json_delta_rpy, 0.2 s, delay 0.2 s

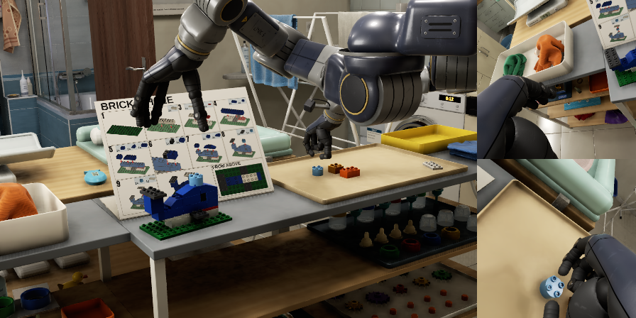R 490 -355 58, -2 2 -100, 89 -45 -3, 20, tips 17 23 107, 17 72 108, 6 44 74, -10 41 66, -21 39 59. L 400 333 292, 0 0 -100, -100 0 0, 96, tips 15 12 123, 21 -106 124, 4 -106 125, -13 -107 122, -28 -104 102. Base. Camera -282 1101 487, 57 -79 -25, -82 -58 -3

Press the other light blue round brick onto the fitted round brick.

{"right": {"position": {"x": 0.3, "y": -5.3, "z": -1.6}, "rotation": {"roll": 0.3, "pitch": 0.3, "yaw": -0.9}}}
